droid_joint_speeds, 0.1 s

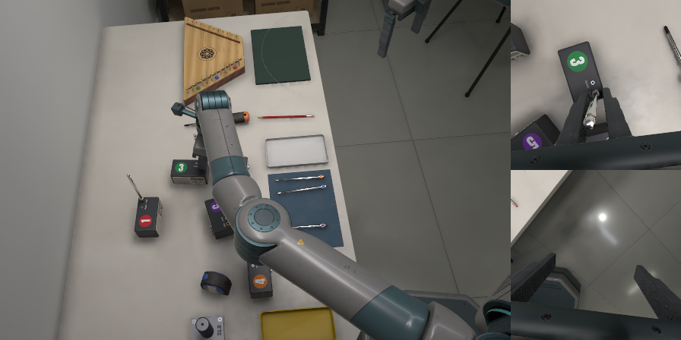R joints 98 39 -83 70 -88 103 -148, 721 -334 213, 0 0 -100, 0 -100 0, 128. L joints 92 20 -100 47 86 -79 -113, 849 274 69, 18 14 -97, 63 -78 0, 23. Torso joints 627. Camera 228 550 1126, 41 -30 -86, -64 -77 -4

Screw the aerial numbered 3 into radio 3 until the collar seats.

[0.00, 0.00, 0.00, 0.00, 0.00, 0.00, 0.00, 0.00, -0.08, -0.46, 0.04, -0.95, 0.01, -0.29, 0.74, 0.82, 0.000]
